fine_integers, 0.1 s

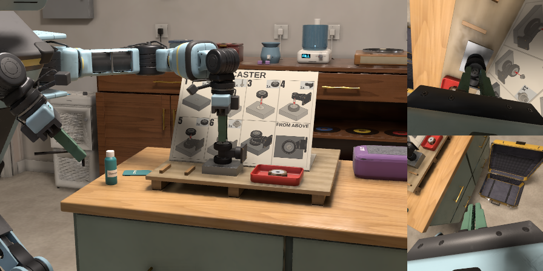R 515 -38 872, 41 49 -77, 76 -65 0, 4. L 525 496 804, 1 -1 -100, -41 91 -1, 20. Base. Camera 1309 -791 1154, -54 81 -23, 84 55 -1
51470,-3827,87223,-24616,-11422,-8857,430,52470,49586,80420,-6498,30647,-145,1959,0,0,0

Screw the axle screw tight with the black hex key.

51464,-3821,87245,-24621,-11436,-8858,11,52447,49597,80401,-14114,28033,-211,1959,-2,3,2
